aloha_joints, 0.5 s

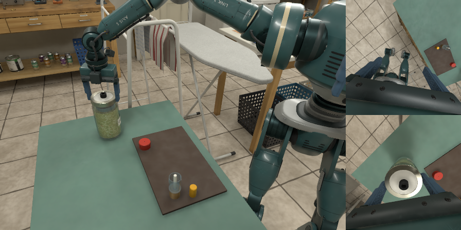R joints -18 118 -45 63 -28 58 105, 243 -735 168, -2 -3 -100, -35 94 -2, 90. L joints 122 8 -86 90 -58 97 -94, 348 -42 403, 0 0 -100, 0 -100 0, 110. Torso joints 411. Base. Camera 794 -226 598, -75 -32 -58, -40 92 1
[2.132, 0.133, -1.504, 1.577, -1.009, 1.694, -1.642, 1.00, -0.316, 2.052, -0.793, 1.099, -0.485, 1.004, 1.840, 0.82, 0.411, 0.000, 0.000, 0.000]

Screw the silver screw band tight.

[2.132, 0.123, -1.505, 1.564, -1.009, 1.697, -1.645, 1.00, -0.345, 2.031, -0.776, 1.081, -0.469, 0.993, 1.896, 0.73, 0.411, 0.000, 0.000, 0.000]
